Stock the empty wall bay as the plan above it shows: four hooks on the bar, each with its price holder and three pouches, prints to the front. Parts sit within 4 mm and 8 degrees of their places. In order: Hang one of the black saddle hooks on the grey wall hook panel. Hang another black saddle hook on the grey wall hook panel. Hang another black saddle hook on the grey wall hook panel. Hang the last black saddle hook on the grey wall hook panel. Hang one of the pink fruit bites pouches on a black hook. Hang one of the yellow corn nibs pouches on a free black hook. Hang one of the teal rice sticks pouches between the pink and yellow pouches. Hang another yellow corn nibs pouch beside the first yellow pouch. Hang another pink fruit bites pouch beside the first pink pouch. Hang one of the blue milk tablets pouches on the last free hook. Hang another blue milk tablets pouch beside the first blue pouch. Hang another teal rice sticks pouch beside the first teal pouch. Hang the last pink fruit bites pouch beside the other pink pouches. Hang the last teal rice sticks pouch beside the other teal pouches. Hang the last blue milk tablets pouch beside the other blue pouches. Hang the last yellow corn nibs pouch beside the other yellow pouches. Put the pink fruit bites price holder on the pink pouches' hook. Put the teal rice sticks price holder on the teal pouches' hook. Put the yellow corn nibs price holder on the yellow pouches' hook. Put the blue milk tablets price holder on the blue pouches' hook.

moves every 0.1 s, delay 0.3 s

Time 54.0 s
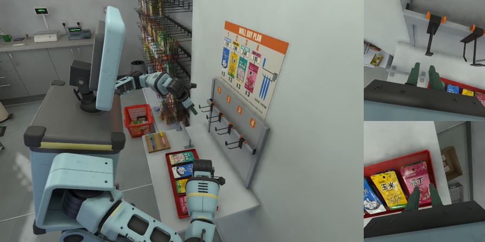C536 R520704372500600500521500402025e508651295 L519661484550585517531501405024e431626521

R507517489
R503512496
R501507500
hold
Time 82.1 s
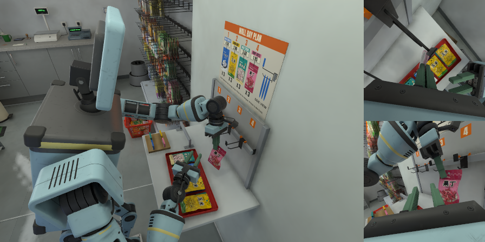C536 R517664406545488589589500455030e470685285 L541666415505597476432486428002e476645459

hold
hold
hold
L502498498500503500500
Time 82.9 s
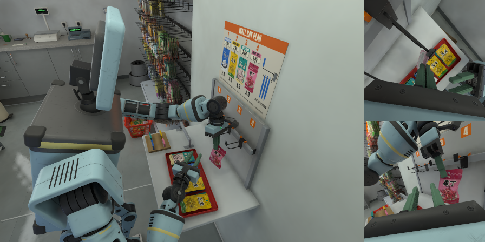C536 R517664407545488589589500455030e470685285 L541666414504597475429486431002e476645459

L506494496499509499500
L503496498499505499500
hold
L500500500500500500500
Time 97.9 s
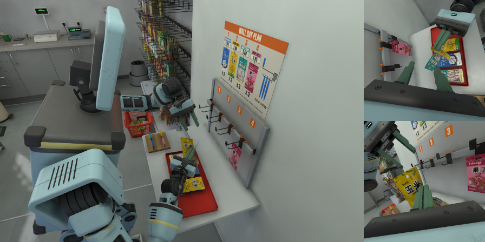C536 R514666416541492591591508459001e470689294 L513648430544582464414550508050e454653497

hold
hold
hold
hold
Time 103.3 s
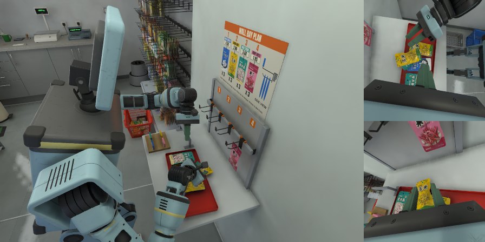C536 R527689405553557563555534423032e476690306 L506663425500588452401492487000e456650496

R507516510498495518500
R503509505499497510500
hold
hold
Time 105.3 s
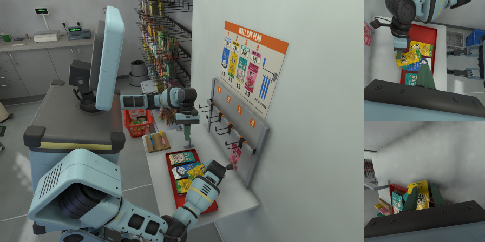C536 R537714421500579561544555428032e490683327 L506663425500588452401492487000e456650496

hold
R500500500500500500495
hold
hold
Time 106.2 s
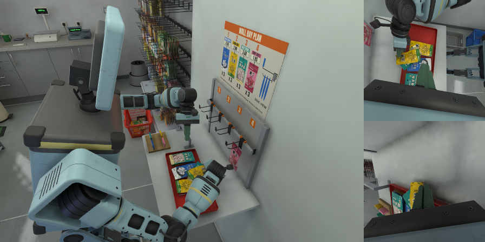C536 R537714421500579561544555429002e491683327 L506663425500588452401492487000e456650496

R497484495
R496482495
R496482495
R497486496
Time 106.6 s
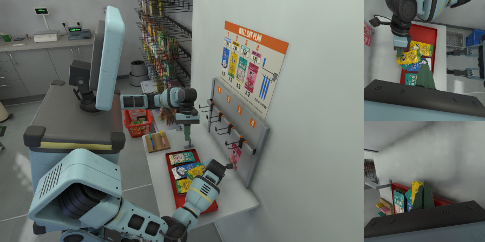C536 R536711420500580561544555428002e491682326 L506663425500588452401492487000e456650496

R498491497
R499495499
hold
hold
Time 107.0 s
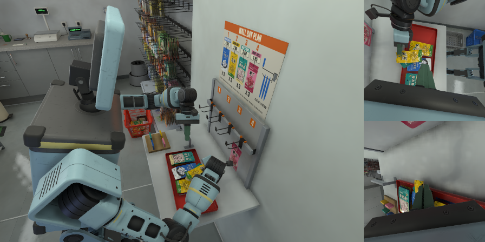C536 R535705418500579561544555428002e492681324 L506663425500588452401492487000e456650496

hold
hold
hold
hold
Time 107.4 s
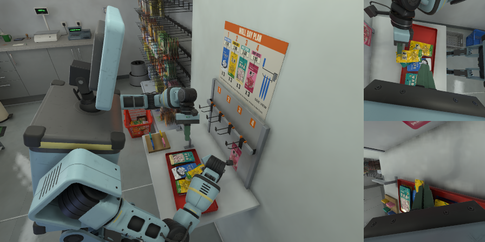C536 R535703418500580561544555428002e492681323 L506663425500588452401492487000e456650496

hold
hold
hold
hold
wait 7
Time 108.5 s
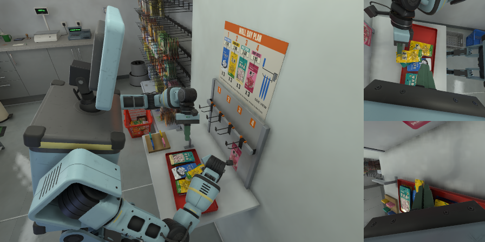C536 R535703418500580561544555428002e492681323 L506663425500588452401492487000e456650496

hold
hold
hold
hold
hold
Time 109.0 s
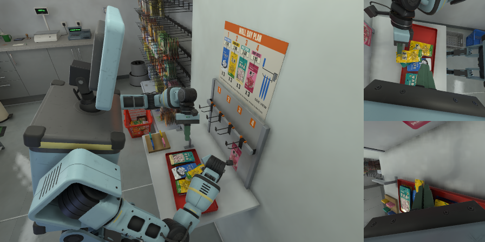C536 R535703418500580561544555428002e492681323 L506663425500588452401492487000e456650496

hold
hold
hold
hold
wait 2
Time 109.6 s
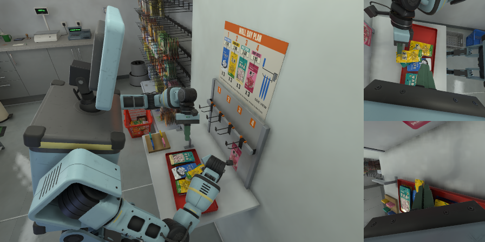C536 R535703418500580561544555428002e492681323 L506663425500588452401492487000e456650496

hold
hold
hold
hold
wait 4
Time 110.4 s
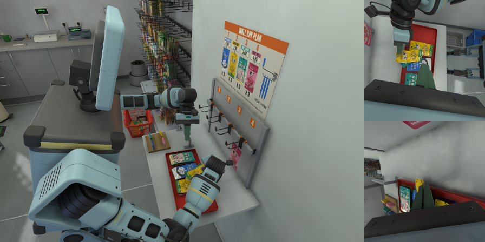C536 R535703418500580561544555428002e492681323 L506663425500588452401492487000e456650496

hold
hold
hold
hold
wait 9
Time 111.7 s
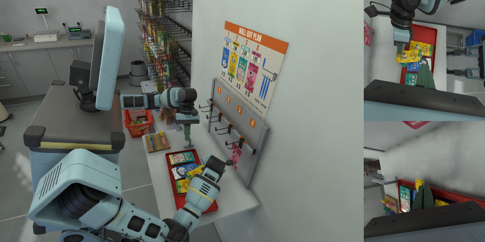C536 R535703418500580561544555428002e492681323 L506663425500588452401492487000e456650496

hold
hold
hold
hold
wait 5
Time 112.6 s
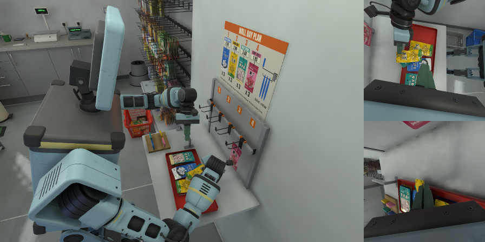C536 R535703418500580561544555428002e492681323 L506663425500588452401492487000e456650496

hold
hold
hold
hold
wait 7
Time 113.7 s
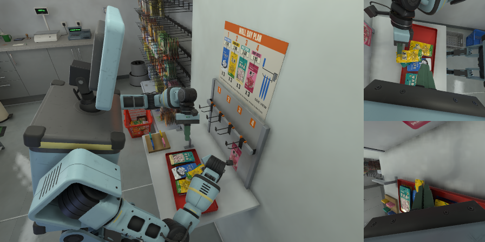C536 R535703418500580561544555428002e492681323 L506663425500588452401492487000e456650496

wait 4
R499497499502501501500
R497494499505502502500
R495490498509503504500
R494486498513504505500
R495484497514505506500e484513491
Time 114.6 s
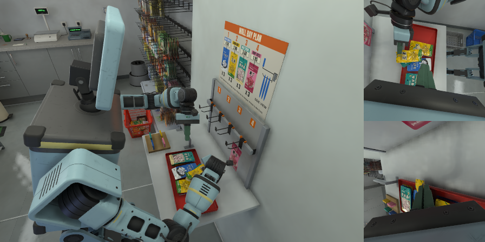C536 R534702418500578562542556429002e492681323 L506663425500588452401492487000e456650496

R494484497514505506500
R494485497514505506500
R495485497514504505500
R496488497511503504500
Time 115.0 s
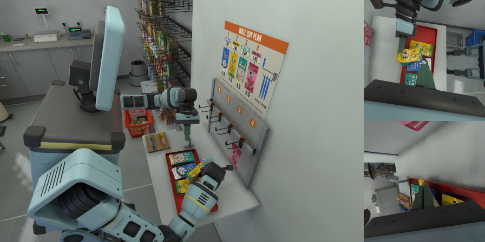C536 R532696417498566575533572438002e487685319 L506663425500588452401492487000e456650496

R497492498508503503500
R498496499
hold
hold
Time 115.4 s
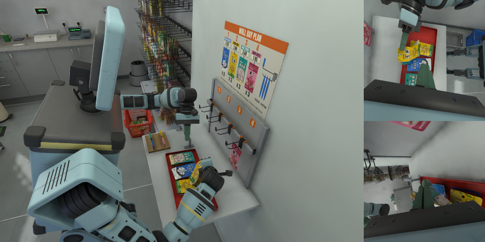C536 R530691415499551586524583450002e481689316 L506662425500588452401492487000e456650496

hold
hold
hold
hold
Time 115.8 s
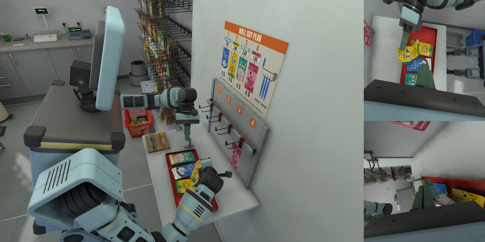C536 R530690415500549587523585452002e480690315 L506663425500588452401492487000e456650496

hold
hold
hold
hold
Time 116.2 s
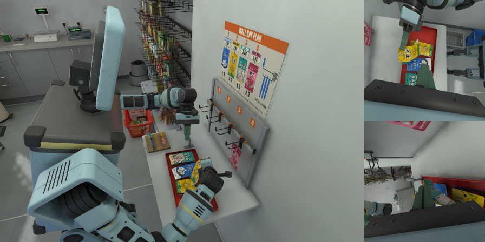C536 R530690415500550587523585452002e480690315 L506663425500588452401492487000e456650496

hold
hold
hold
hold
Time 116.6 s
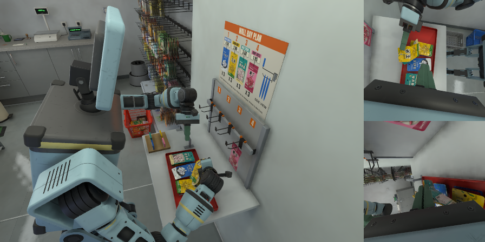C536 R530690415500550587523585452002e480690315 L506663425500588452401492487000e456650496

hold
hold
hold
hold
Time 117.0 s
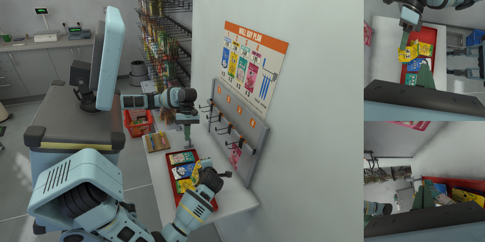C536 R530690415499550587523585452002e480690315 L506663425500588452401492487000e456650496

hold
hold
hold
hold
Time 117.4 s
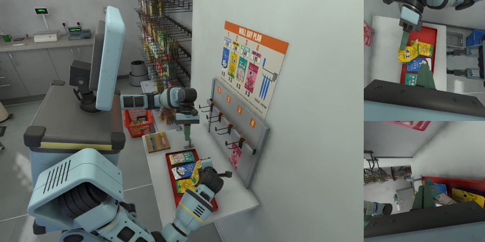C536 R530690415499550587523585452002e480690315 L506663425500588452401492487000e456650496

hold
hold
hold
hold
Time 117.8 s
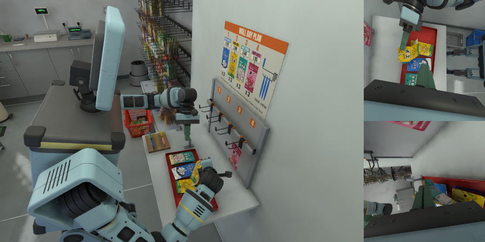C536 R530690415499550587523585452002e480690315 L506663425500588452401492487000e456650496

hold
hold
hold
hold
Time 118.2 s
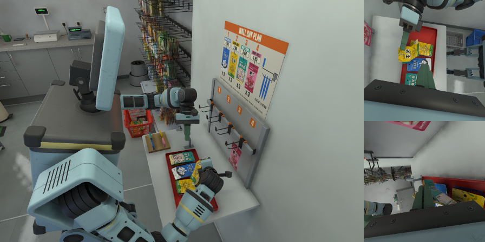C536 R530690415499550587523585452002e480690315 L506663425500588452401492487000e456650496

hold
hold
hold
hold
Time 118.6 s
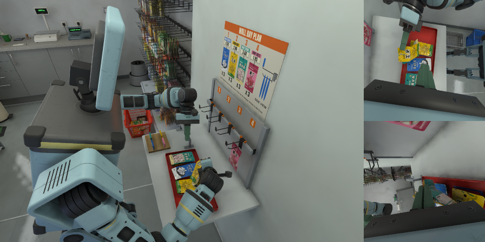C536 R530690415499550587523585452002e480690315 L506663425500588452401492487000e456650496

hold
hold
hold
hold
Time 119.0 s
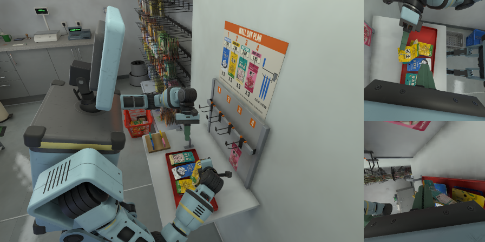C536 R530690415500550587523585452002e480690315 L506663425500588452401492487000e456650496

hold
hold
hold
hold
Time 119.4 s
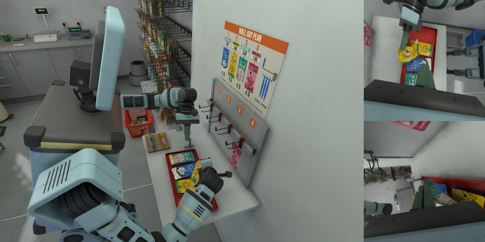C536 R530690415499550587523585452002e480690315 L506663425500588452401492487000e456650496

hold
hold
hold
hold
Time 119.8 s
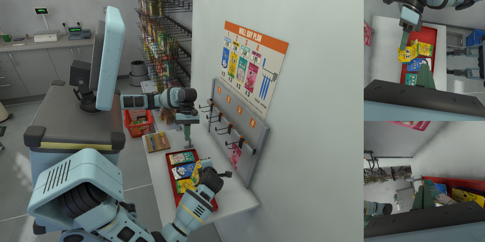C536 R530690415499550587523585452002e480690315 L506663425500588452401492487000e456650496

hold
hold
hold
hold
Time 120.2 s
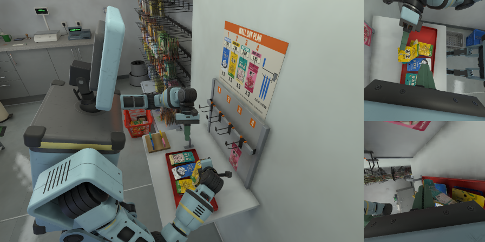C536 R530690415499550587523585452002e480690315 L506663425500588452401492487000e456650496

hold
hold
hold
hold
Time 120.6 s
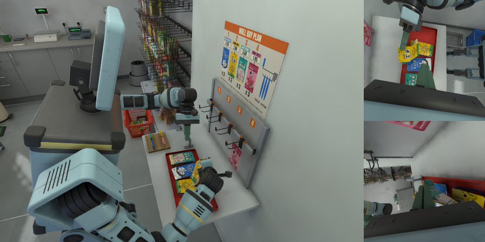C536 R530690415499550587523585452002e480690315 L506663425500588452401492487000e456650496

hold
hold
hold
hold
